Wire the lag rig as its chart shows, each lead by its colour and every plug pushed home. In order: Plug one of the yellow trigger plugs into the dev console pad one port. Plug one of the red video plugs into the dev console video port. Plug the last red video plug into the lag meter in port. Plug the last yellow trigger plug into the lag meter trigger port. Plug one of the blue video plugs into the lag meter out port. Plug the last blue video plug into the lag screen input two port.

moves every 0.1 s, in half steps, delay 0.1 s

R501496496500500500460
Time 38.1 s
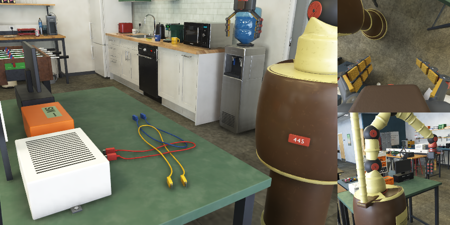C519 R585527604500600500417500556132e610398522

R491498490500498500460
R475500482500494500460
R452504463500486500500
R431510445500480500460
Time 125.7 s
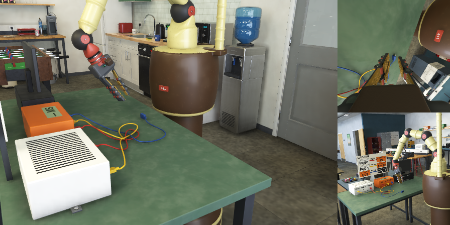C519 R450583549545586523559452565027e456439581

R577504498522508574500
R572514494506508572500
R565524490491504567500
R555538488483498547500
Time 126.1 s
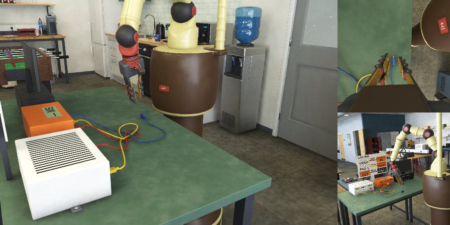C519 R465586548501594534581479555027e482430573

R543546486483494530500
R523548489488494515500
R506544494
R499526497
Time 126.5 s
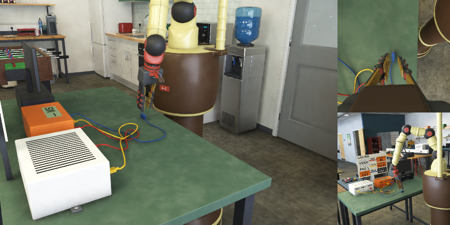C519 R473595545481595525581500559027e496433569

hold
hold
hold
hold
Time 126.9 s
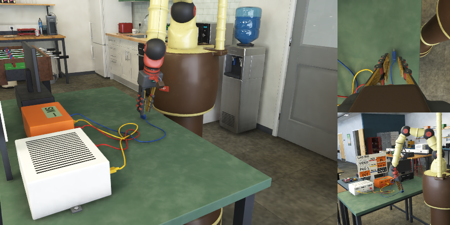C519 R473597545482595525581500559027e496435568

hold
R497498503
hold
R496498505
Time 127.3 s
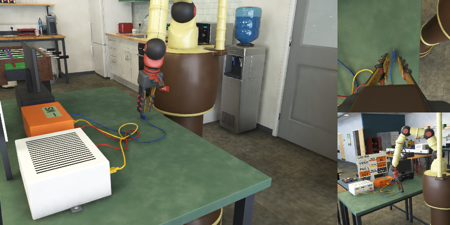C519 R472598545482595525581500559027e495435568

R499498504
hold
hold
R501504503e496508482
R503512503e496514477
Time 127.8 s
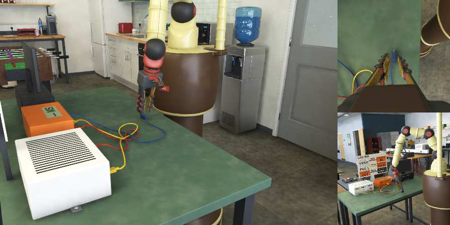C519 R472598545482595525581500559027e495435568

R501518503e495520479
R501520504e497524486
R499514502e498520489
R499512502
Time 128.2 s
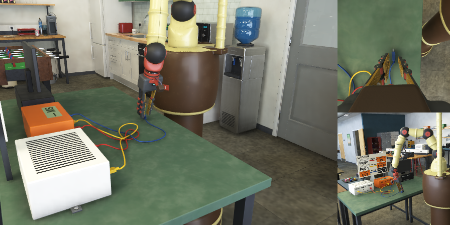C519 R473602545482595525581500559027e495438565

R501508503
R501506504
hold
hold
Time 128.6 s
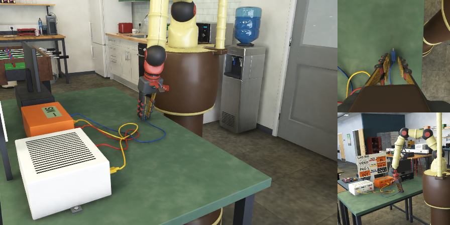C519 R473604545482595525581500559027e494440564

hold
hold
hold
R499496502500500500473
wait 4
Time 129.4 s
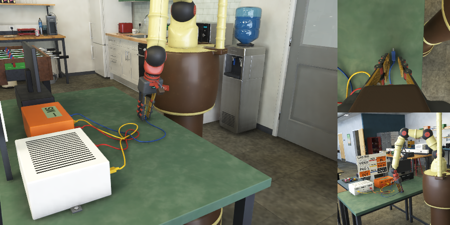C519 R473604545482595525581500559027e494440563

hold
hold
hold
hold
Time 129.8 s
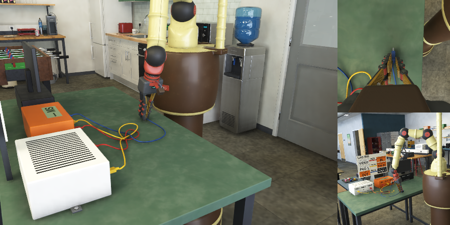C519 R473604545482595525581500559012e494440563

hold
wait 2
R496480505
R490462509501502498500
R476444519504502495500
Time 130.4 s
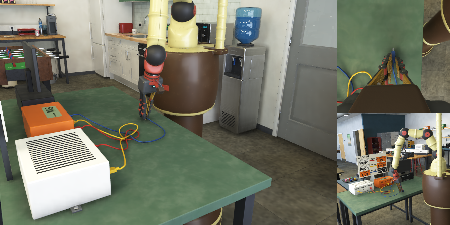C519 R472602545482595525581500559011e494439564

R457438531510500489500
R432440546520496473500
R412448555524492458500
R400462564517492440500
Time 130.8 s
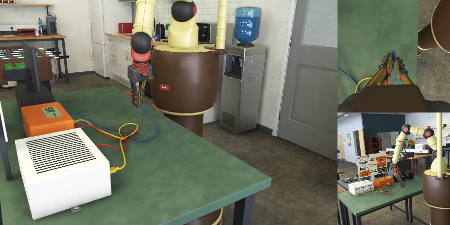C519 R463591552493594533579485559011e487431570

R397472567504494431500
R395482566486498429500
R395488566470502431500
R398492565454506440500
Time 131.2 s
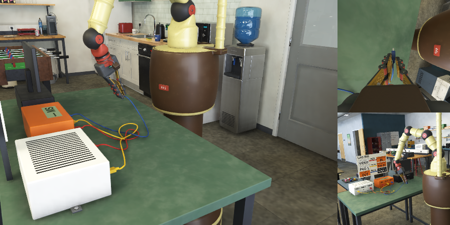C519 R442586565535588531562453563011e459434581

R400496559441508451500
R404500554435508463500e379556609
R405504550429506474500
R409506546424506487500
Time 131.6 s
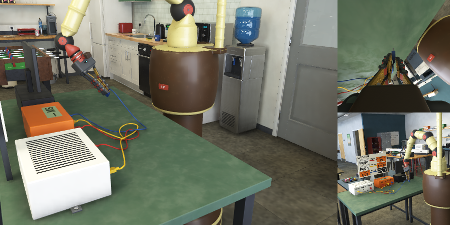C519 R421585577563577493551465579011e433443603

R415510541422506497500
R420508539423506508500
R422508538424506517500
R426510535425506524500
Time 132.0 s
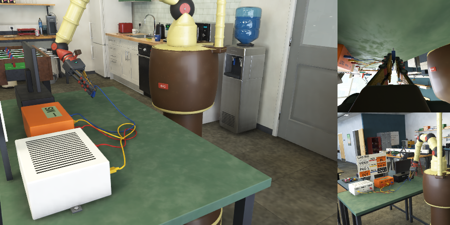C519 R403587585563562452553511584011e419455626

R430510530427504531500
R433512527431504537500
R435512525434506542500
R441512523436506547500
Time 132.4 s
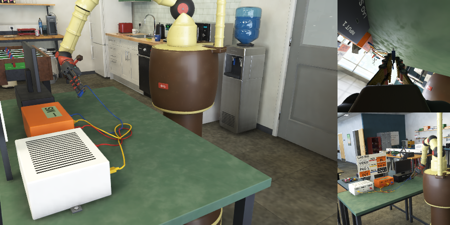C519 R388589592549543424547560565011e413470643

R443512522439506550500
R442514519442508553500
R438516518444508554500
R431522515450510550500
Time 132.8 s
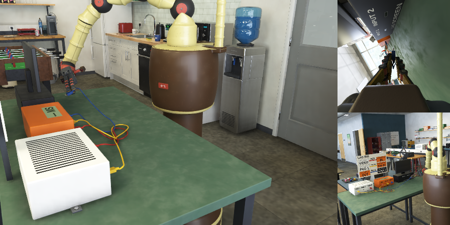C519 R375592597533523408520593530011e411487654

R424528511457510542500
R437528503471508526500
R458524493487504512500
R481512489
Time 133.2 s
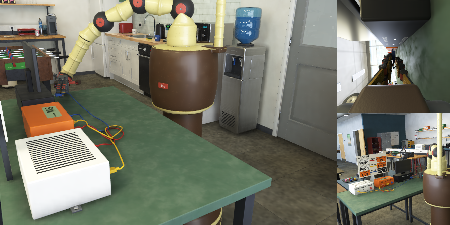C519 R360598600525506403496600505011e410512658

R496504492
hold
hold
hold
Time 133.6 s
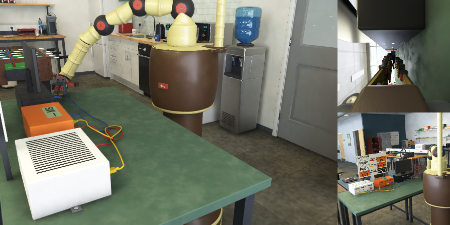C519 R358599599525506403495600505011e411516658

hold
R503496497
R506496496
hold
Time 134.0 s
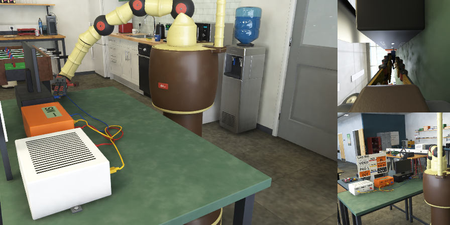C519 R358600598525506403496600505011e411517657

hold
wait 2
R498494499498500499500
R495494496
R493494495498500499500
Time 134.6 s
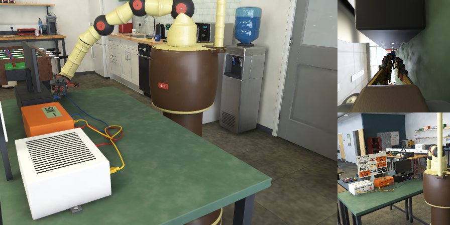C519 R358599598525506403496600505011e411517657

R494494494498500499500
R495496496
R497496497
R497494497
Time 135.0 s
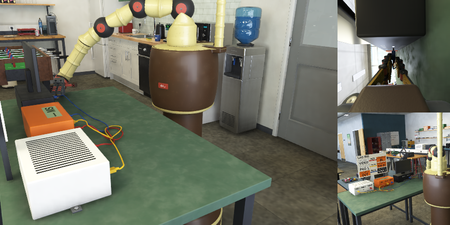C519 R356599597525505403496600504011e411519656

R498494495
R498496495
R495496496
R493494495
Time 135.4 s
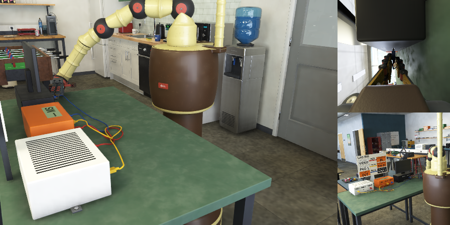C519 R355599596525505403497600504011e411521656

R492494493500502500500
R488494491
R486492491
R485492488
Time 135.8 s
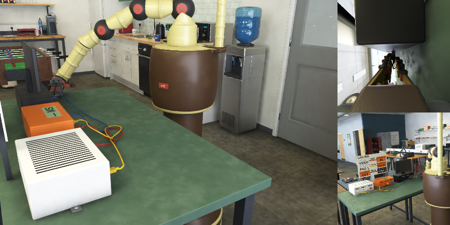C519 R354599596526504404497600504011e411523655

R485492488
hold
hold
hold
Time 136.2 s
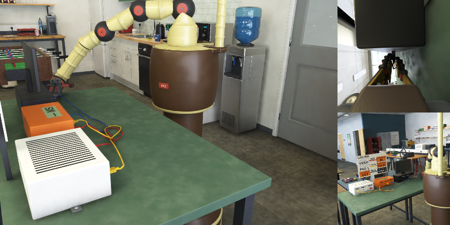C519 R353599595526504404497600504011e411525654

R492492493
R495492496
R499492497
R502492501
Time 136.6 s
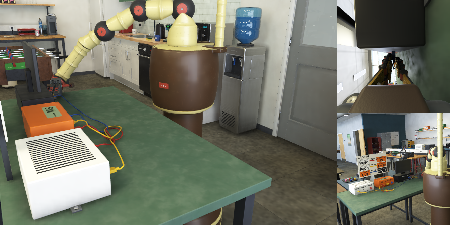C519 R353599595526504404497600504011e411524654

R506492502
R507492505
R509492505
hold
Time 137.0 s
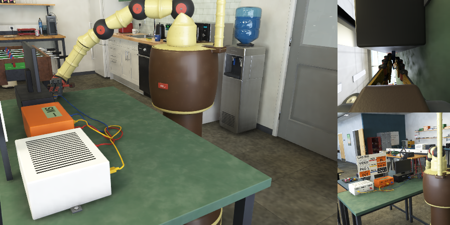C519 R354599595525505403497600504011e410521655

hold
hold
R506494502500500500500
hold
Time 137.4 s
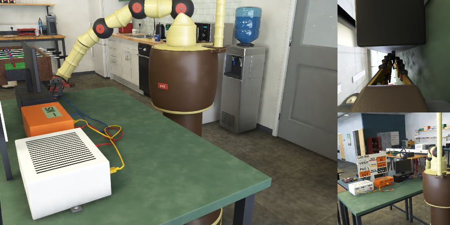C519 R354599595524505403497600504011e410520655

hold
hold
R506494502499500502516
hold
hold
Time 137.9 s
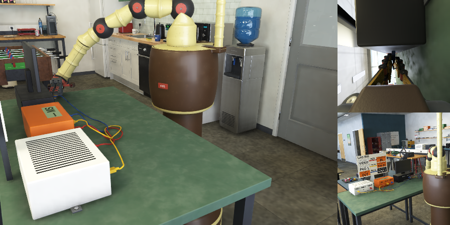C519 R354599595524505403497600505011e410520655

hold
hold
hold
hold
